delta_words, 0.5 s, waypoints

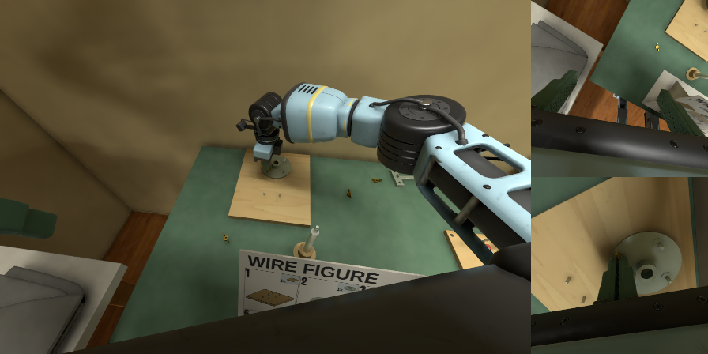R 4 493 431, 0 100 0, 28 0 96, 2. L -249 152 59, -5 97 25, 98 1 17, 110. Base. Head -10 52. Camera 533, 0 79 62, 100 0 0

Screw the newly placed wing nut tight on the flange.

R down 1 cw 1 open 16 L right 0
